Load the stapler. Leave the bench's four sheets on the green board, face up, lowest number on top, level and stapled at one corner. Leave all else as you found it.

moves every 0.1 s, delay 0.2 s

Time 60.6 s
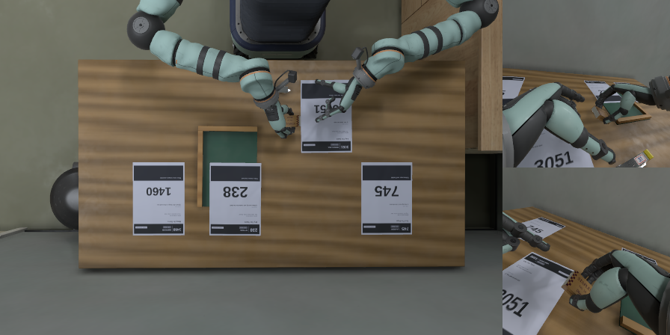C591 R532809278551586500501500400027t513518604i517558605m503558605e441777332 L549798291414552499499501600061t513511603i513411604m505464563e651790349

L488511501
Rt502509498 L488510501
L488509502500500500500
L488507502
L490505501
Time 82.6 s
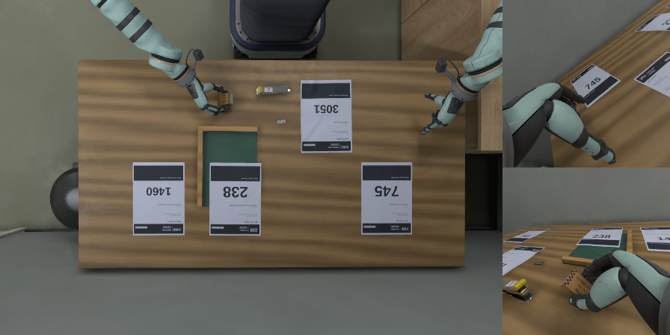C591 R486821295579562501501500400027t514519605i518558605m504558606e407768371 L620797282475597502508500600059t513511603i513415605m505464563e665763372

R511462502498496502500
R527472501495490505500e507495484 Le498502497
R544487500492484508500
R553496499490481510500
R555499500490480510500
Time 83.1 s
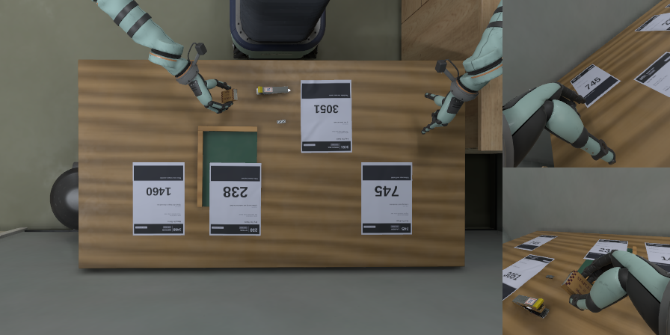C591 R492806295576565504509496400027t513519605i518558605m503558606e408763370 L620797283475597502508500600059t513511603i513415605m505464563e665763372

R555499501490479510500
R555498501490479510500
R555498502489480510500e538504458
R555499502489480510500
R554500501490480511500
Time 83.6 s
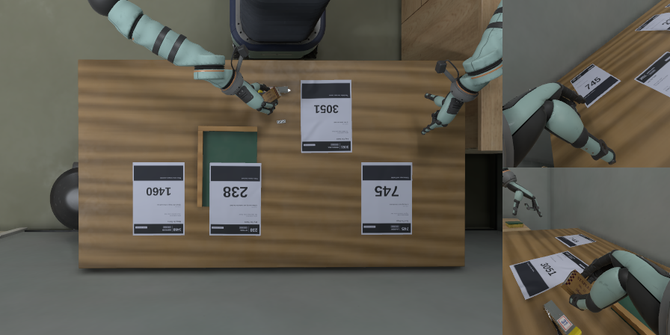C591 R521806295557580517548485413027t513519605i518558605m503558606e422769347 L620797282475597502508500600059t513511603i513415605m505464563e665763372

R554499501490480510500
R554499502489480510500
R554499503489480510500
R554500503490481510500
R554500502490481510500
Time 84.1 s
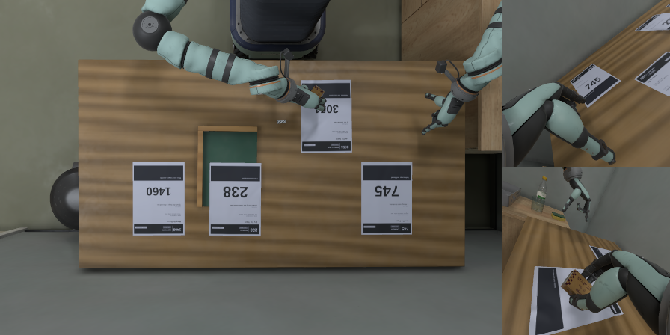C591 R551807295532593518580483442027t513519605i518558605m503558606e449769328 L620797282475597502508500600059t513511603i513415605m505464563e665763372

R554499501489480510500
R554500501489480510500
R547509502491483508500
R537519503492487506500
R521528502495492504500
